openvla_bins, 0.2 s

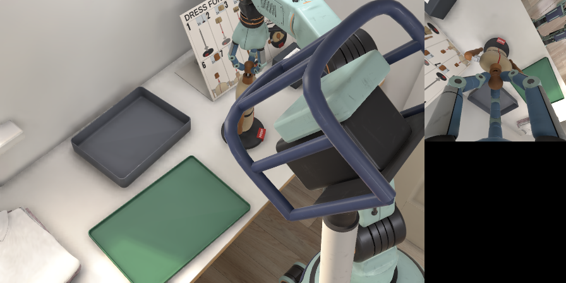R 99 -206 1354, 1 60 80, -38 74 -56, 20, tips 0 -18 145, 17 9 146, -15 9 146. Base. Camera 1218, 1 -62 -78

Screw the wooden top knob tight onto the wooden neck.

128 131 132 128 128 128 10 128 128 128 128 128 128 128 128 128 128 128 128
